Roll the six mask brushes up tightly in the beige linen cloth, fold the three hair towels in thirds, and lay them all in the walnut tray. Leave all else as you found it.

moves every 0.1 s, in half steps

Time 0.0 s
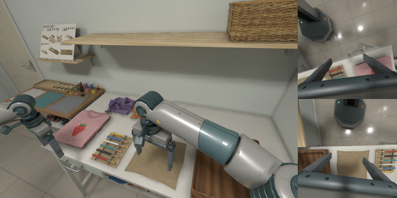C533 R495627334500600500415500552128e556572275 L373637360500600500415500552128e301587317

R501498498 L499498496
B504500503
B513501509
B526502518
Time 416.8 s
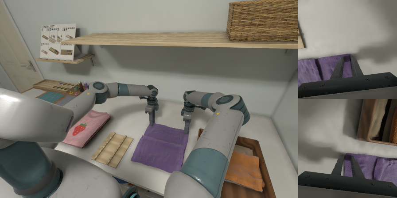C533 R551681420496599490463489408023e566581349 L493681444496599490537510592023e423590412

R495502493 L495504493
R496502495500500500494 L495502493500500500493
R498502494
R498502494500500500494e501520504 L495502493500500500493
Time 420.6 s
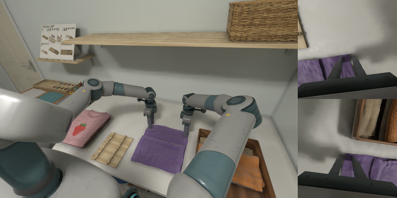C533 R549681416498600496463496407037e572579343 L491681440498600496537504593038e417585414

hold
R497502497
R499502496500500500500
R499502496500500500496e495502504 L497502499500500500495
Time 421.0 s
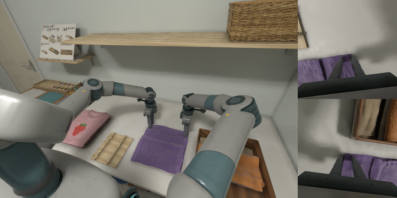C533 R549681415498600496463495407030e572579343 L491681439498600496537505593029e417585414

Re495502504 L497502497502500499496
hold
hold
L497504497500500500500
hold
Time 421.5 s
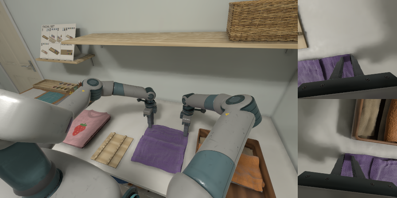C533 R549681415498600496463495407030e572578343 L491681439499600496537504593030e416585414

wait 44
R497502497500500500494 L497504499500500500495
L497504497
hold
hold
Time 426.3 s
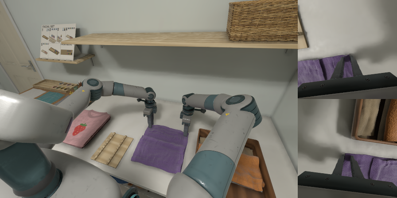C533 R549681415498600496463495407025e572578343 L491681439499600496537504593025e416585414

R497502497500500500496 L497504499500500500496
hold
R499504496500500500495 L497504499500500500494
L497504497
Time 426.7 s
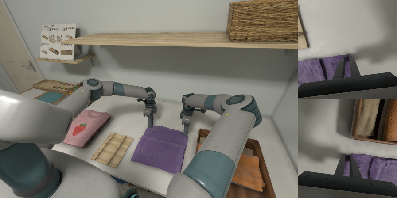C533 R549681415498600496463495407017e572578343 L491681439498600496537505593017e416585414

R499504496502500499495 L497504497502500499495
hold
hold
R499504496500500500500 L497504499500500500500
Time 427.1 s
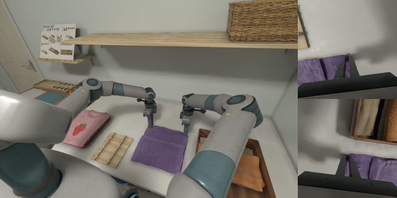C533 R549681415498600496463496407012e572578343 L491681438499600496537504593013e416585414

hold
hold
R499504498500500500495 L497504499500500500495
hold
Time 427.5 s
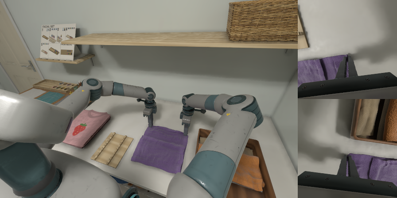C533 R549681415498600496463496407007e572578343 L491681438499600496537504593007e416585414

R499504498500500500497 L497504499500500500497
hold
R499504498
hold
R499504498499500498497 L497506499500500500497
hold
